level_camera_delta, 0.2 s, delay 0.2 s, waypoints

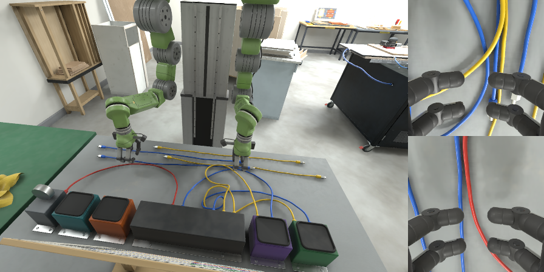R -310 610 620, 0 100 1, -12 1 -99, 22, tips 19 -19 131, 18 19 130, -18 20 131, -18 -19 131. L 170 611 588, -1 100 0, 8 0 100, 22, tips 18 19 130, 18 -19 131, -18 -19 131, -18 19 131. Base. Camera 662, 2 61 79, 100 -3 0

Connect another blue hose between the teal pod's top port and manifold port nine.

R495501503500500500501t500500500i500500500m500500500r500499500 L495498503500500500501t500501500i500499500m500500500r500500500 B481463498
